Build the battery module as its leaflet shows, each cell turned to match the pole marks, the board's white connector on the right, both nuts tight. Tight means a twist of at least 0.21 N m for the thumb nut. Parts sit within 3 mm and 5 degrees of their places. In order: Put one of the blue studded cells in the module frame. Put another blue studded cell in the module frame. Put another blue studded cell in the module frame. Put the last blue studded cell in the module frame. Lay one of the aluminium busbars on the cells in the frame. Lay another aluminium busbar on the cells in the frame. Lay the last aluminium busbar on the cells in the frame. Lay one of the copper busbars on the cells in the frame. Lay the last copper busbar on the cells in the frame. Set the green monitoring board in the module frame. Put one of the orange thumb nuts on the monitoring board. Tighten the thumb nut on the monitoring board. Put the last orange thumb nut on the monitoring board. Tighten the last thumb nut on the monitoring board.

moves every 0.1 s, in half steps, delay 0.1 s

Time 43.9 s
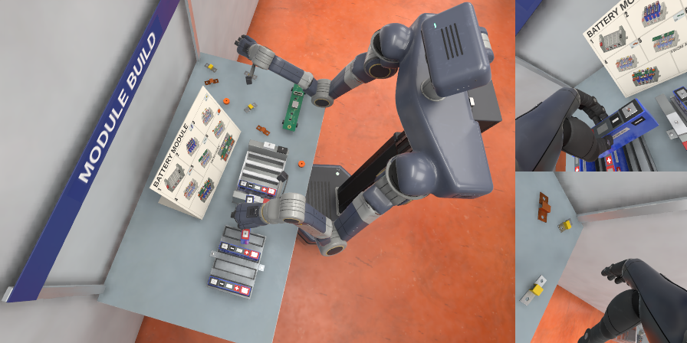C570 R508773478531577556413500549096t515487623i521606624m504606625r487607622l472604602e583769428 L507749298499600495599500484021t516471624i523435625m507435626r490458556l478459551e576760281

L519490558498562502500e493492491
L517492558500562502500
L517494558500562500500
L519496560500560500500e487488492
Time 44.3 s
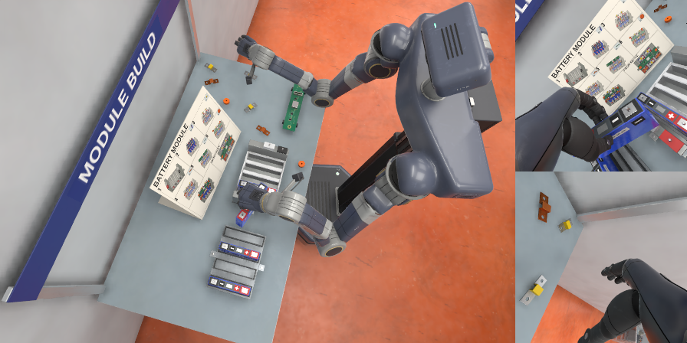C570 R508773478531577556413500549096t515487623i521606624m504606625r487607622l472604602e583769428 L510749310496600494580500440021t516471624i523435625m507435626r490458556l478459551e575759280

L519496558500560502500e489480480
L519496556500562502500e486474471
L519500556500562500500e481474479
L519502556500560500500e479472482
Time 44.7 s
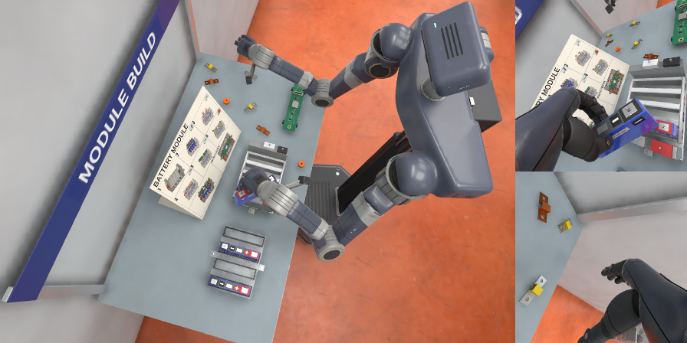C570 R508773478531577556413500549096t515487623i521606624m504606625r487607622l472604602e583769428 L514749323492600496544500410021t516471624i523435625m507435626r490458556l478459551e572755277

L519504558500560502500e473474493
L517510556500560502500e472484508
L518516554502558502500e473490518
L515526545502550502500e483498519
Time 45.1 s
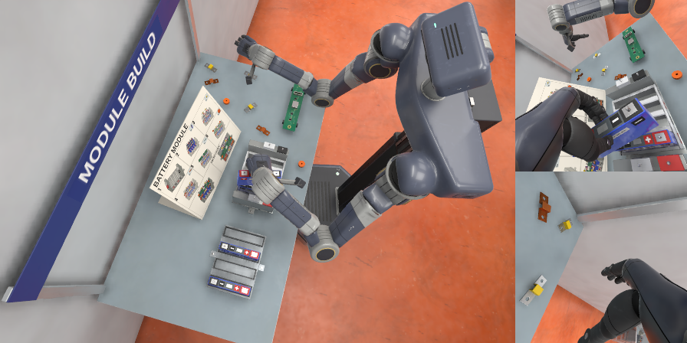C570 R508773478531577556413500549096t515487623i521606624m504606625r487607622l472604602e583769428 L518753337490600500493500400021t516471624i523435625m507435626r490458556l478459551e566750277

L513540534500536500500e495508517
L511550520500522500500e508518513
L507554509500510500500e519524509
L504546503e519520505
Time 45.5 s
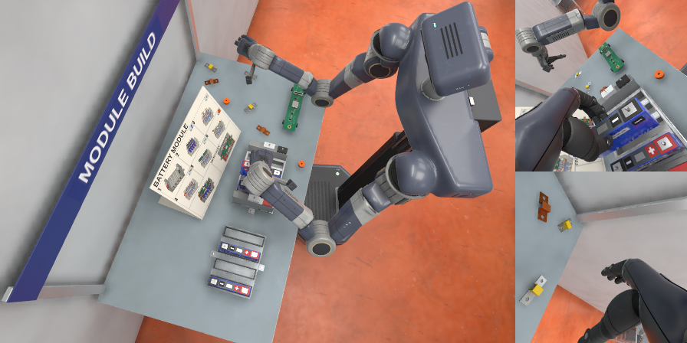C570 R508773478531577556413500549096t515487623i521606624m504606625r487607622l472604602e583769428 L519763342490599502475500403021t516471624i523435625m507435626r490458556l478459551e566752280

L502532498e516514503
L504514499e510508500
L504500501e502502498
Le498498500
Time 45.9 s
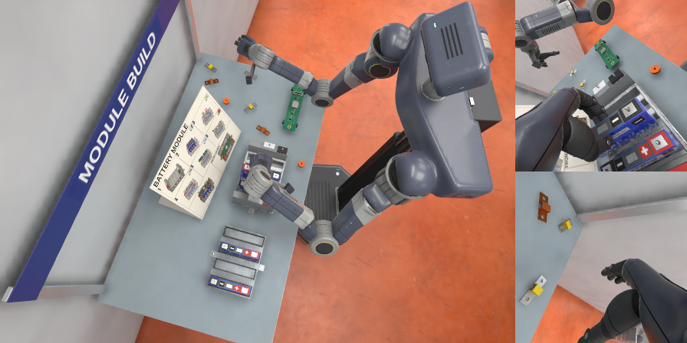C570 R508773478531577556413500549096t515487623i521606624m504606625r487607622l472604602e583769428 L519770343490600502475500403021t516471624i523435625m507435626r490458556l478459551e570756281

hold
hold
L502500500
L500506500
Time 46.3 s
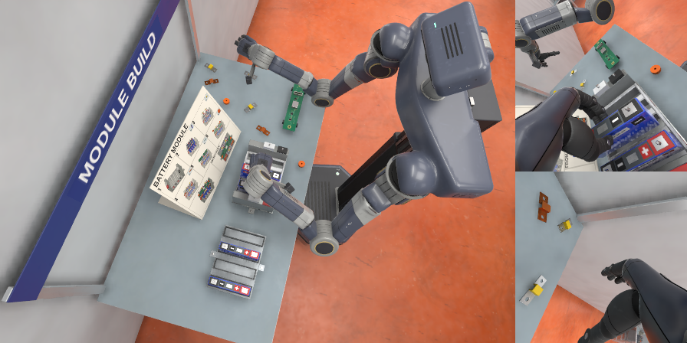C570 R508773478531577556413500549096t515487623i521606624m504606625r487607622l472604602e583769428 L519770343490600502475500403021t516471624i523435625m507435626r490458556l478459551e570756281

L504510501
L508512499
L510510500
L508506499
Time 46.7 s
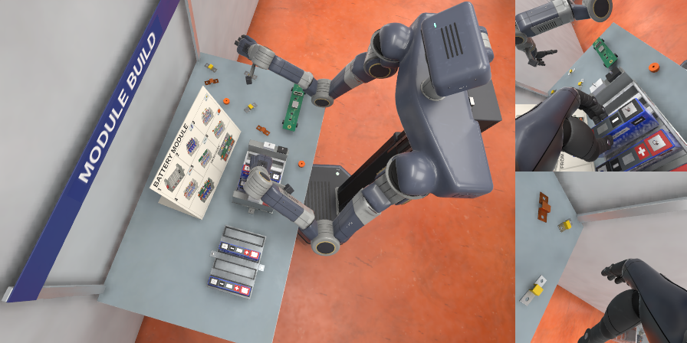C570 R508773478531577556413500549096t515487623i521606624m504606625r487607622l472604602e583769428 L520774343491600502475500403021t516471624i523435625m507435626r490458556l478459551e572757282

L506500499
L504496499
hold
hold
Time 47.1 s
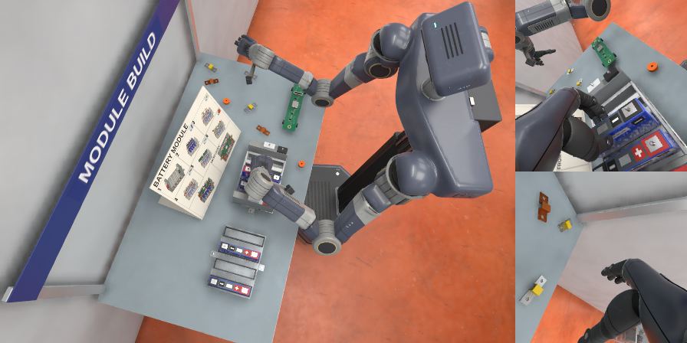C570 R508773478531577556413500549096t515487623i521606624m504606625r487607622l472604602e583769428 L520775343491600502475500403021t516471624i523435625m507435626r490458556l478459551e573758282

L504496499
L506500499
L506508499
L504514499500500498500
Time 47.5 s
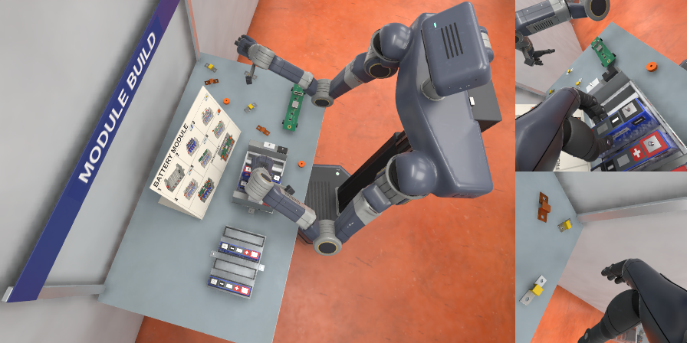C570 R508773478531577556413500549096t515487623i521606624m504606625r487607622l472604602e583769428 L521777342490600502474500403021t516471624i523435625m507435626r490458556l478459551e574759282

L498520500501500496500
L494526501501500494500
L494524501501500494500
L496518501
